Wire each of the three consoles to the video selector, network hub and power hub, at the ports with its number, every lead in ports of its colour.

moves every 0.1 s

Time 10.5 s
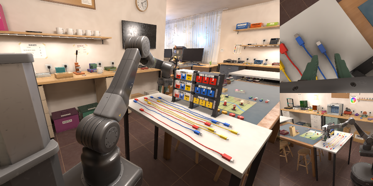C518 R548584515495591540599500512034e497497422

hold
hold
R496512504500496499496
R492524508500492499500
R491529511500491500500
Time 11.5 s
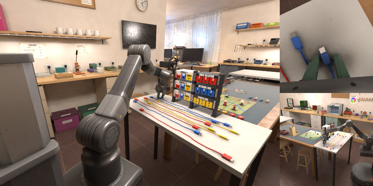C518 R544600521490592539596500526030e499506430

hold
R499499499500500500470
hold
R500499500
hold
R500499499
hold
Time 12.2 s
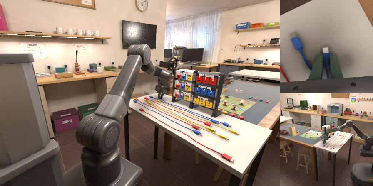C518 R544600521489592539596500526014e499506430

hold
hold
R499489490500505500500
R499479481500512500500
R502474472500518500500
R506478467500523500500
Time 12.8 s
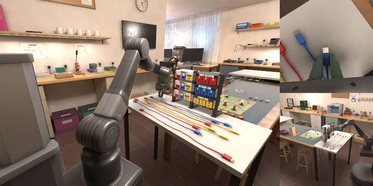C518 R544593514496592540599500510014e496497423

R511482464500526500500
R514485463500526500500
R516488463500526500500
R518490463500526500500
R522493463499527500500
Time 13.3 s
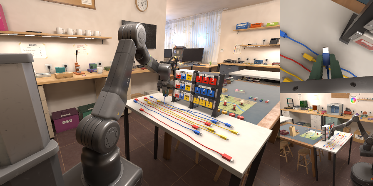C518 R552585494516591538592500461014e491485409

R525495465499527500500
R528498469500526499500
R531501474500525499500
R527503484500520500500
R521503493500514500500
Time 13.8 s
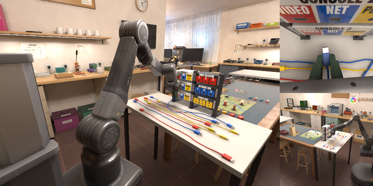C518 R567585479531591526565500424014e494484406

R511502497500507500500
hold
hold
hold
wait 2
R505499504500501500500
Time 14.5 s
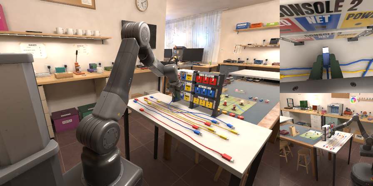C518 R570586478532592524560500420014e496485407

R510500508
R511501508
R509499507
R510498507
R513500509
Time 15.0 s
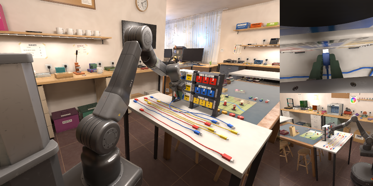C518 R575586482532592523559500419014e499489410

R511500508
hold
R504500503
R501500501
R500500500
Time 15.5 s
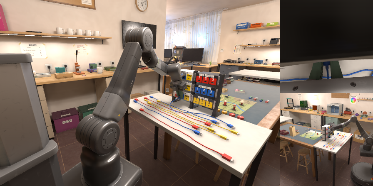C518 R576586483532592523559500419014e500490411

hold
R501500500501500499500
hold
hold
R500499499500500500500
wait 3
R500499499500500500512
hold
hold
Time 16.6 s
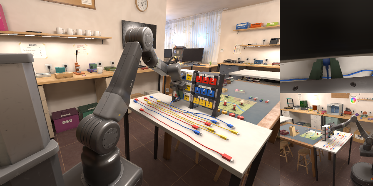C518 R576586483532592523559500419014e500489411

hold
hold
hold
hold
R495494498501496499500
R490487496501490498500
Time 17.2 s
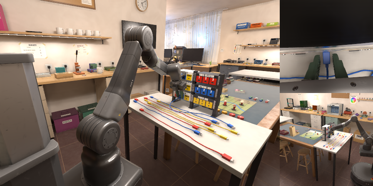C518 R575584482532591525563500422026e499488410

R486484496501482498500
R483485498501475499500
R481488500502472499500
R479491503502471499500
R478495506501471500500
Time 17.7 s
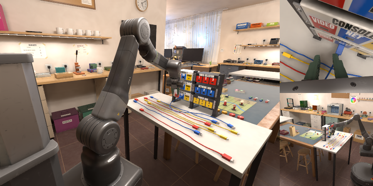C518 R565578483517590540592500461026e495482402

R478498509502471500500
R478502510502471499500
R479504510502471499500
R480505511502471500500
R480506510502471501500
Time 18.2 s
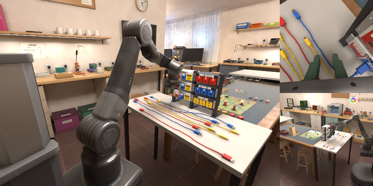C518 R553580489493588547599500515026e497484403

R480508510502470501500
R481508509502471500500
R481508508501477501500
R481507507501483501500
R487505505501491500500
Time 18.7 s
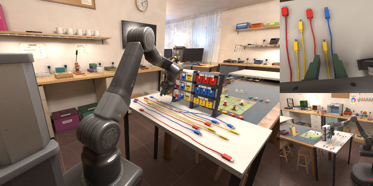C518 R543584494472587541583500556026e501489410

hold
hold
R500499499500500500500
hold
R496508504500499500500
R492519510500498500500
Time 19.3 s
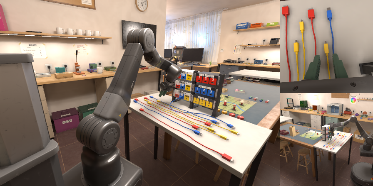C518 R542587496472587541582500557026e501490411

R490525513500498500500
R490525512500498500500
R492520509
R495514507
R497507503
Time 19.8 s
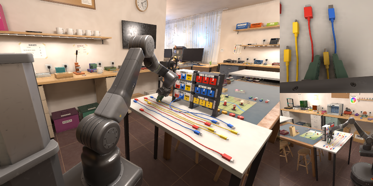C518 R538598502471587540581500559026e502497419

hold
R499500499
hold
R500499499500499500474
R500499499
hold
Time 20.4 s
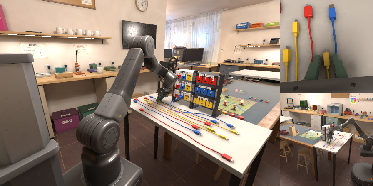C518 R538599502470587540580500560026e502497419

hold
hold
hold
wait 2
R505486498500506500500
R510474496500513500500
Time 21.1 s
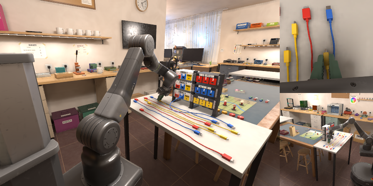C518 R539595501473587542584500554010e502496418

R514468491501520500500
R517470487501526500500
R520473482500529500500
R522477478500530500500
R523481474500529500500
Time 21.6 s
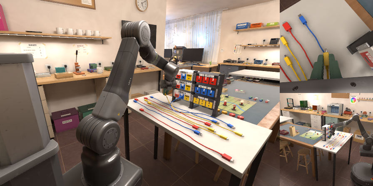C518 R550581492497586550600500506010e496484405

R523484472500529500500
R524489471499529500500
R525493470499530500500
R527498470500530500500
R528502471500529499500
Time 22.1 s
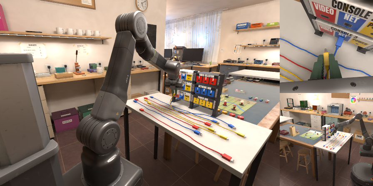C518 R564577476524587544587500451010e492478396

R529510476500529500500
R528515482500529500500
R523516491500523500500
R516513498500516500500
R508508500500508499500
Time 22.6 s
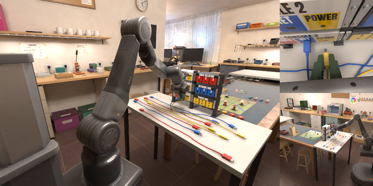C518 R577584470540587530560500420010e496482400

hold
hold
hold
R505499503500501501500
R510498507
